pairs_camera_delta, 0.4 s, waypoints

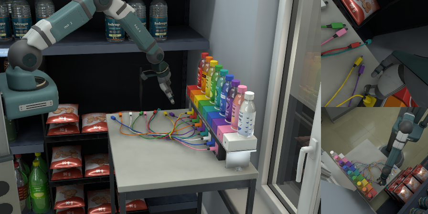R 54 -27 1784, 42 91 -3, 2 2 100, 13, tips 16 28 124, 15 67 125, 6 43 73. Base. Camera 752, 1 -92 -39

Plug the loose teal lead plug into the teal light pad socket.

position x=-21 y=-13 z=+24 rotation rx=+13.4 ry=+21.4 rz=+14.9 grip=-1 thumb thumb_x=+0 thumb_y=+0 thumb_z=+0 index index_x=+0 index_y=-1 index_z=+0 middle middle_x=+0 middle_y=+0 middle_z=+1 | base forward=+0 left=+0 turn_left=+0.0
